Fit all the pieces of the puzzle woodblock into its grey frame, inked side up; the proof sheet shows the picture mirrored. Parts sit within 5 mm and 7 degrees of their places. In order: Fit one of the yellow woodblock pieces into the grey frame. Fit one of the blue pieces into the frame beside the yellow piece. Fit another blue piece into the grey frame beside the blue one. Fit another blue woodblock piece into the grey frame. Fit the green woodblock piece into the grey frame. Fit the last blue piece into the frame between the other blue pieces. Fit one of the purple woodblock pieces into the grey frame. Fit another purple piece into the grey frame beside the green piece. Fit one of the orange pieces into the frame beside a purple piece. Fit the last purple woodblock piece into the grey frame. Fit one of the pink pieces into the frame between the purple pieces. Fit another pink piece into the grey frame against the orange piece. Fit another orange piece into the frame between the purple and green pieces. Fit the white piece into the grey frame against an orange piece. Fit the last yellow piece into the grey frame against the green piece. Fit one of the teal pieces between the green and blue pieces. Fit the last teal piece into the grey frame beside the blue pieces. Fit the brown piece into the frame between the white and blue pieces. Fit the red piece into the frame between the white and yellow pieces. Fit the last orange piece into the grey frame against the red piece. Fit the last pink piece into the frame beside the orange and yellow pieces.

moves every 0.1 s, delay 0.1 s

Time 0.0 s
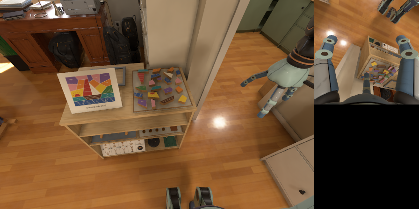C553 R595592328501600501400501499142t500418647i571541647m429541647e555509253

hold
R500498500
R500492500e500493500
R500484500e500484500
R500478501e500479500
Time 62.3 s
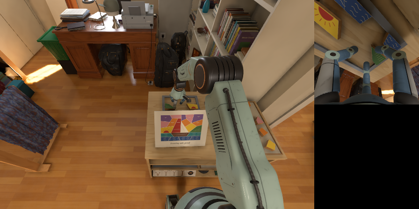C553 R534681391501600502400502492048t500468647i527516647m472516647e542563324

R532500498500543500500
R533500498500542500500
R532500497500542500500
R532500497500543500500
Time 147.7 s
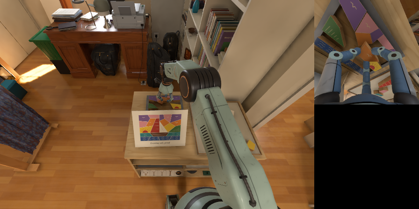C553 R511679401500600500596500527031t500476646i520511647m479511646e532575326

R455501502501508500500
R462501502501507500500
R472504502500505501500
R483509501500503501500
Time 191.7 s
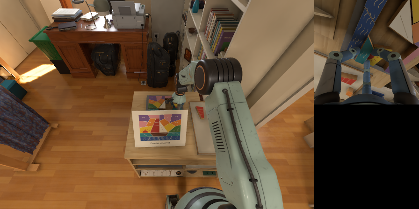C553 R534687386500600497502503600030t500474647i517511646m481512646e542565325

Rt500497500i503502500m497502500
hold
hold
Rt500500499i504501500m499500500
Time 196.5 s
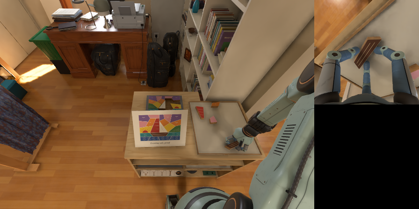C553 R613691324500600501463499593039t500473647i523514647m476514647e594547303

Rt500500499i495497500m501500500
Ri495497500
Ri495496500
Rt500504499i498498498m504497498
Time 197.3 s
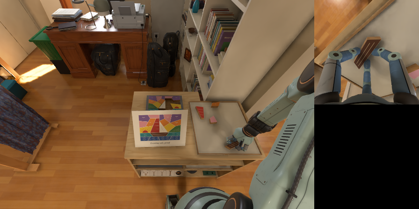C553 R613690324500600501464499593029t500475646i517512646m483512645e594547302

R493475511500501500500t500507498i498494498m500495499
R485475522499504500500
R476484536499506500500
R468494545499508500500i499494499
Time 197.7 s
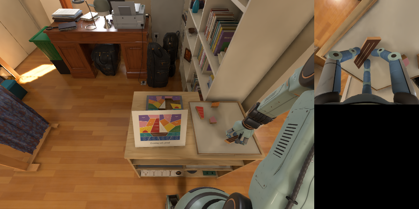C553 R610681329500600501466499594028t500474647i516511645m483511645e587540301

R463499547499509500500i496496498m504496498
R460500547499508500500
R457500544500508500500
R455501541500508500500
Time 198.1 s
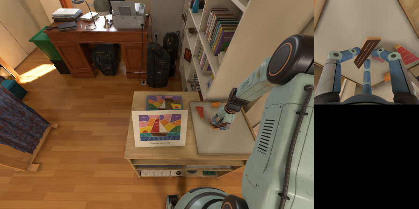C553 R592679351500600499479501598027t500474647i515511645m484511645e576543308

R453500538500507500500
R450500536500506501500
R449500533500506501500
R447501530500506500500
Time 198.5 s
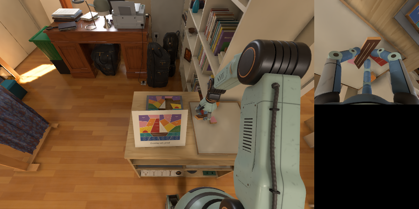C553 R571679368500600498490502599027t500474647i515512645m484511645e563548315

R445501526500505500500
R443500523500504501500
R443500520500503501500
R444500516500503500500
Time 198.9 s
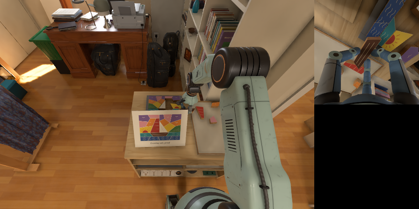C553 R546679380500600497497503600027t500474647i515512645m484511645e550555320

R446501512
R450500510501502501500
R458500507
R466502505500501500500
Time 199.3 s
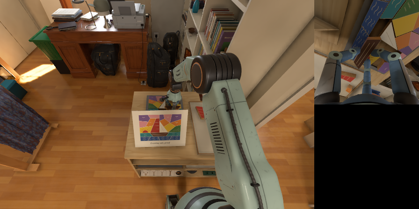C553 R524679385500600497501503600027t500474647i515512645m484511645e537560322

R476506502
R486509501
R494507500
Ri497494498
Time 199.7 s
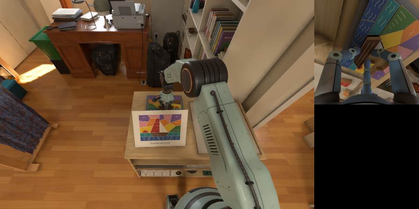C553 R514682386500600497501503600027t500474647i515512645m484511645e531565323

hold
hold
R500502501t500507498i497496499m502497499
R500504502499500500500t500506498i498497499m501497499
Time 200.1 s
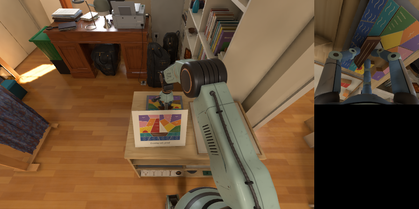C553 R514682386500600497501503600027t500474647i515511645m484511645e531565323

R500504501i499497499
Rt500505498m500498500
Ri500497499
Rm500498500
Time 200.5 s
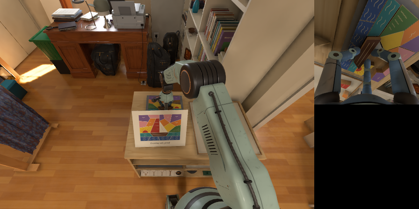C553 R514684386500600496501504600028t500474647i516512645m484512645e531567323

R500499500500500499500
hold
R499500500t500504499
R499502500i500498500
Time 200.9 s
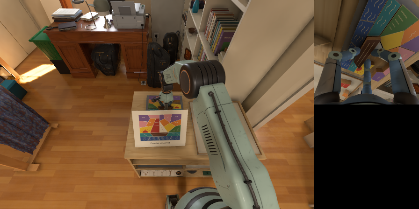C553 R514683386501600496501504600028t500474647i516512645m483512645e531567323

R500503500
R500504500
R500504500
R500504500
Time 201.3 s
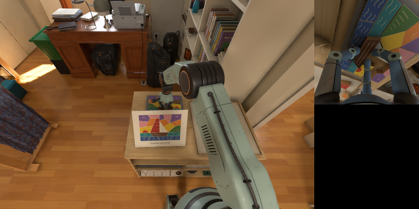C553 R514685386501600496501504600029t500474647i516512645m483512645e530568324

R500504500
hold
R500502500
hold
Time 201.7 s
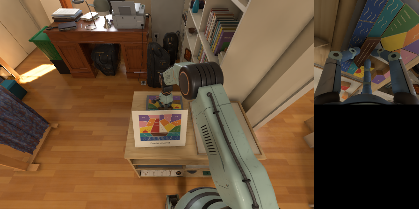C553 R514686386501600496501504600029t500474647i516512645m483512645e530569324

hold
hold
Rt500502500i500499500m500499500
Rt500501500i499500500m501500500
Rt500498500i502501500m498501500
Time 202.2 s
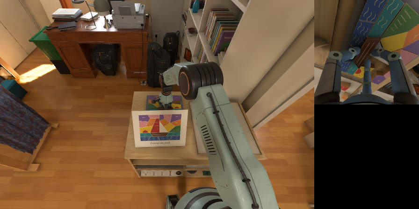C553 R514687386501600496501504600029t500474647i516512645m483512645e530569324

Rt500496499i504502500m496502500
Rt500492499i511505500m490504500
Ri510504501m490504501
Rt500497500i508503501
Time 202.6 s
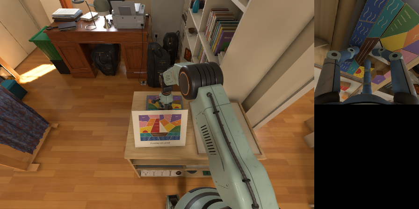C553 R514687386501600496501504600037t500470647i520514645m480514645e530569324

hold
R500499500i502500500
Rt500501500i502500500m499500500
R502494499500502500500
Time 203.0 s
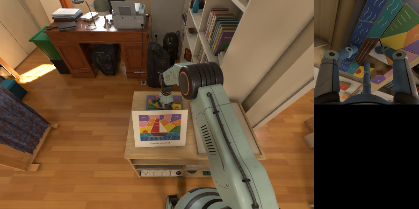C553 R514686386501600496501504600049t500466647i527517646m473517646e530569324

R507486499500504500500
R519484500501509500500
R535490500501516499500
R548496500501523499500
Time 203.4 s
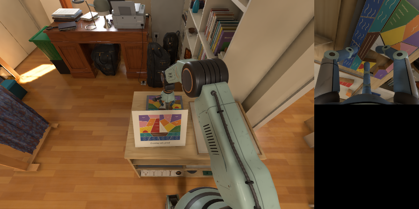C553 R518682386501600497509503600050t500467647i528517646m472517646e533564323

R557499501501528499500
R562499500501530500500
R563500500502530500500
R560500500501529499500
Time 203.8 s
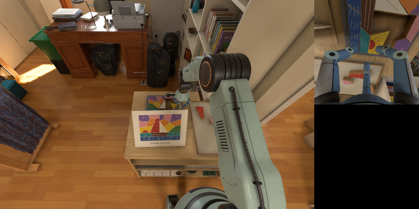C553 R542681386500600498547502588050t500467647i528517646m472517646e546560323

R556500500501527499500
R549500500501523499500
R542500500501520500500
R530504500501515500500
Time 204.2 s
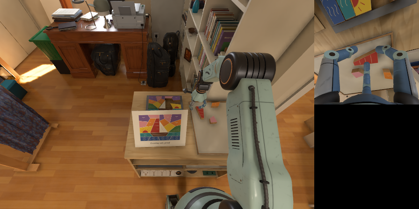C553 R567681386500600500578500562050t500467647i528517646m472517646e559560322

R518510500500509499500
R509511500500504499500
hold
hold
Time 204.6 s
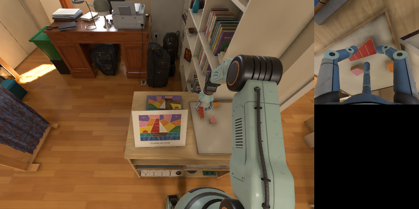C553 R576684386500600500587500549050t500467647i528517646m472517646e565563323

hold
R500505501
R501510501
R501512501
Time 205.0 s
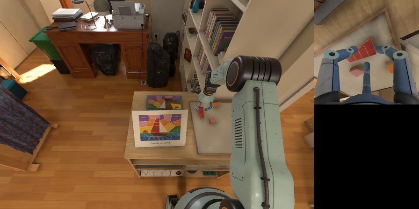C553 R576685386500600501587499549050t500467647i528517646m472517646e565563323

R500511501
R500509500
R500507499
R500504500
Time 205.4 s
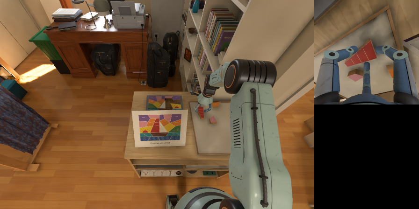C553 R576690386500600501587499550050t500467647i528517646m472517646e565567325

hold
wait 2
Rt500505500i496498500m503497500
hold
Rt500505500i496498500m503498500
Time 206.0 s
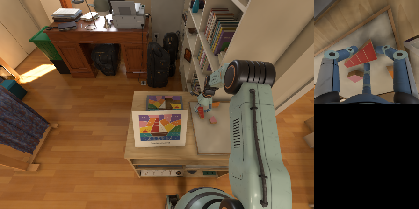C553 R576691386500600501587499550049t500468647i528516646m473516646e565568325

Rt500499500i496498500m499500500
Rt500503499i497498499m503498499
Rt500507498i493496498m508495498
R500495500t500508497i493496497m509495497
R500485500t500508498i493495497m509495497
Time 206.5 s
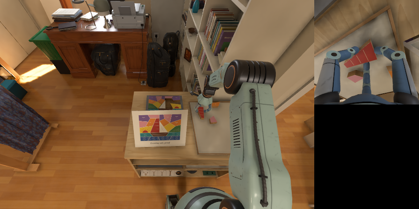C553 R576690386500600501587499550042t500471647i524515646m474515646e565568325

R496478500500494500500
R489477501500482500500m508494497
R483481502500471500500
R478489503500464500500
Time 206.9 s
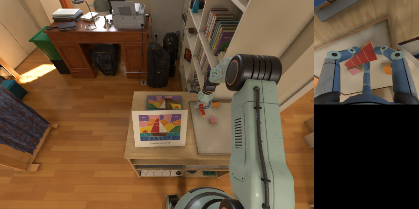C553 R573681387500600501576499565042t500471647i524514646m475515646e563562323

R476496503499460500500
R475498503499458500500
R475499502500458500500
R474500503500458500500
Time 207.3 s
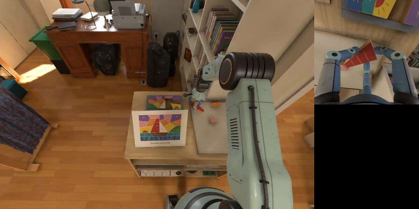C553 R562679388500600501526499597042t500471647i524514646m475515646e558560322

R475500503500458500500
R475500503500458500500
R475500503500458500500
R475500503500458500500
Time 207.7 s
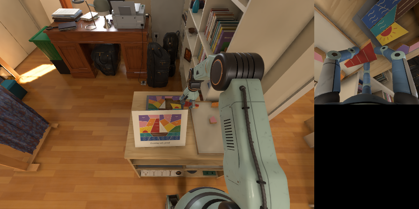C553 R551679389501600501462499593042t500471647i524514646m475515646e552560323

R475500503500458500500
R475500503500458500500
R475500503500458500500
R475500503500458500500
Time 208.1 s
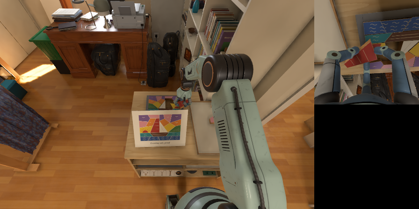C553 R540679391500600501415500552042t500471647i524514646m475515646e546561323

R475500502500458500500i493496498m507493497
R475500503500458500500
R476500503500460499500
R478500502500463499500
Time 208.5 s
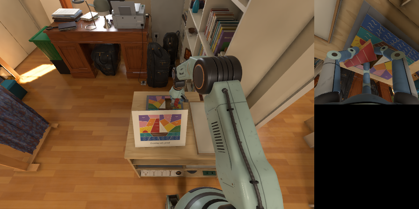C553 R529679392501600502400501491042t500471647i524514646m474514646e540563324

R481500502500468500500
R484501502500473500500
R488504502500479500500
R491508501500486500500
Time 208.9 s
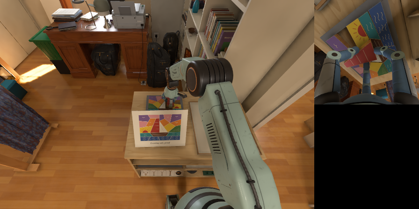C553 R521680393501600502415502448042t500471647i524515646m474514646e535565324

R495508500500492500500
hold
hold
hold
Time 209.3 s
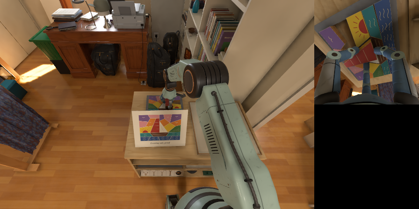C553 R520682393501600502421502439042t500471647i524515646m474514646e534568324

R501502499501499501500t500506498i496496499m507495498
R502504499i497497499m506496498
R502502499t500505498i498497499m505496498
Ri498498499
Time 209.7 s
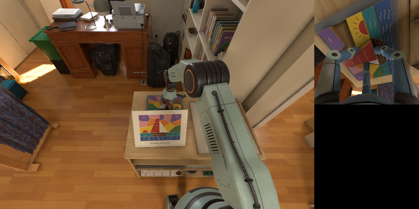C553 R520683393500600503421502438042t500471647i524514647m474515646e534568324

hold
Rt500504499m504496499
hold
R499501500
R499501500499501500500i498499499
